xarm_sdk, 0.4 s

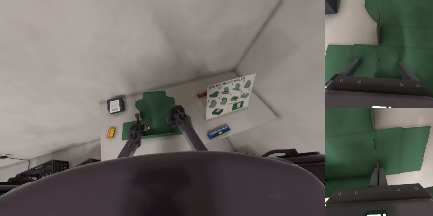R 416 -126 854, -9 0 -100, 0 -100 0, 2. L 457 124 818, 46 0 -89, -1 -100 0, 109. Base. Head -5 59. Camera 120 -7 1636, 51 -5 -86, -9 -100 0
right.set_servo_cartesian([415.8, -126.1, 854.4, 180.0, 5.4, 0.1])
right.set_gripper_position(18)
left.set_servo_cartesian([456.7, 123.9, 818.1, 180.0, -27.5, -0.3])
left.set_gripper_position(845)
base.move(0.0, 0.0, 0.0)
head.move(-5.2, 58.8)

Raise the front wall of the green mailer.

right.set_servo_cartesian([484.3, -123.6, 850.4, 180.0, -1.9, 0.5])
right.set_gripper_position(263)
left.set_servo_cartesian([450.0, 125.9, 801.1, 180.2, -28.1, -0.6])
left.set_gripper_position(844)
base.move(0.0, -0.2, 0.0)
head.move(-5.4, 58.9)
